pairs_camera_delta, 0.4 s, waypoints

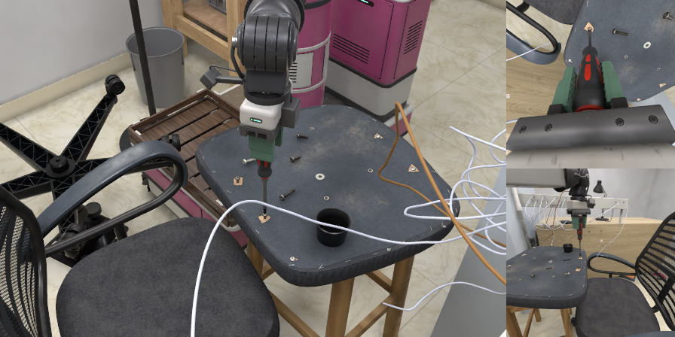R 21 -38 858, 1 72 69, 34 -65 68, 30. Camera 1399, -1 -73 -69

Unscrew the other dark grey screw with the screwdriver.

position x=-1 y=+5 z=+4 rotation rx=-0.8 ry=-40.3 rz=-38.7 grip=-30
